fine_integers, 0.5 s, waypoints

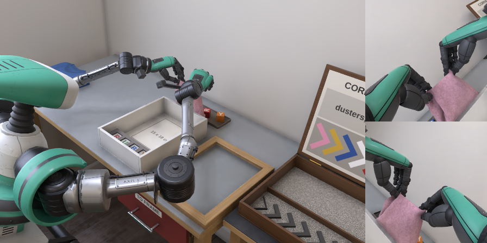R 753 -77 180, 52 35 -78, 72 32 62, 0, tips 14 42 125, 26 54 127, 4 46 124, -13 47 121, -28 49 109. L 749 10 180, 53 -32 -78, -74 28 -61, 0, tips 16 -37 123, 22 -51 126, 3 -47 126, -13 -47 122, -28 -49 109. Base. Camera -164 -936 873, 58 59 -56, 72 -69 2
75279,-7743,18036,14524,23213,8726,0,1399,4235,12456,2639,5377,12674,404,4639,12425,-1285,4660,12146,-2788,4902,10917,74862,1001,18035,-15065,22732,-8539,0,1567,-3723,12322,2206,-5070,12581,346,-4711,12553,-1297,-4689,12206,-2791,-4896,10939,0,0,0

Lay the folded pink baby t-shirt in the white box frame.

71717,-7849,16214,14654,23320,8559,0,1663,6173,11684,2002,3769,12072,457,4301,12295,-1284,4743,12145,-2783,4897,10917,71313,964,16169,-15226,22885,-8254,57,2054,-7263,10436,1780,-2593,11321,542,-3552,11854,-1293,-4771,12199,-2785,-4892,10939,-14,-17,-2
